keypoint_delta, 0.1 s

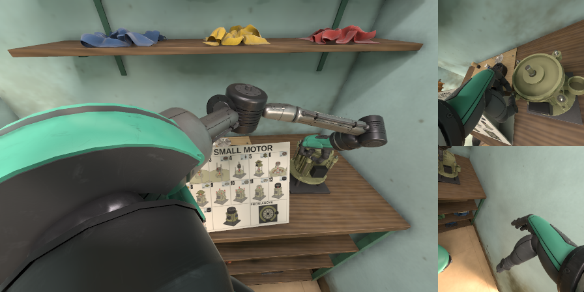R 420 108 -261, 0 100 0, 76 0 66, 96, tips 15 -12 123, 21 106 124, 4 106 125, -13 107 122, -28 104 102. L 334 413 428, -1 100 3, 54 3 -84, 5, tips 17 -32 106, 18 -61 108, 7 -43 70, -10 -41 62, -22 -40 56. Base. Head 57 39. Camera 589, 0 63 77, 100 1 0

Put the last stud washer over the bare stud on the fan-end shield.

R500500500 L500500500498500504502500496t500500500i500499500m500501503r500502503l500500502 E500500
